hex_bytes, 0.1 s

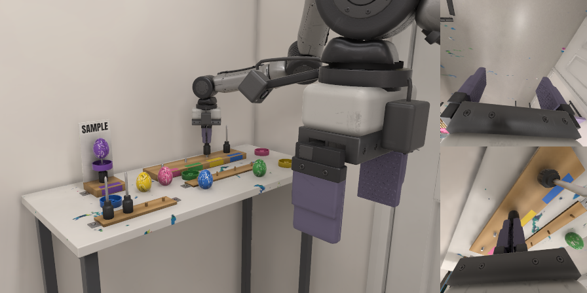R -44 309 1299, 0 100 0, 100 0 -2, 5. L 114 135 322, -1 100 0, 73 1 68, 94. Base. Camera 396, 0 25 97, 100 0 0

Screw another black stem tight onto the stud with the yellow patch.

80480781F800800800FF8800800800800800800000800800800
